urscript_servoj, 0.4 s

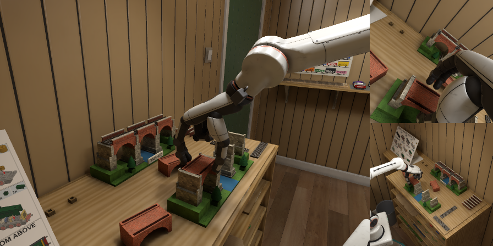R joints -37 -11 120 -29 43 18, 476 288 130, 0 0 -100, 94 33 0, 68, tips 21 22 176, 34 111 178, 9 111 178, -14 58 90, -31 57 80. Torso joints 423. Base. Camera 72 667 417, 74 -59 -32, -62 -79 2
servoj([-0.6465, -0.1915, 2.0953, -0.5081, 0.7425, 0.3105])
rq_move(127)
set_thumb([0.021, 0.022, 0.176])
set_index([0.034, 0.111, 0.178])
set_middle([0.009, 0.111, 0.178])
set_ring([-0.014, 0.058, 0.090])
set_little([-0.031, 0.057, 0.080])
set_torso([0.423])
set_base([0.000, 0.000, 0.0000])

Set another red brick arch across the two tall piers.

servoj([-0.7779, -0.1371, 1.9670, -0.6943, 0.9082, 0.5264])
set_thumb([0.021, 0.021, 0.176])
set_middle([0.009, 0.112, 0.178])
set_ring([-0.014, 0.058, 0.093])
set_little([-0.030, 0.057, 0.083])
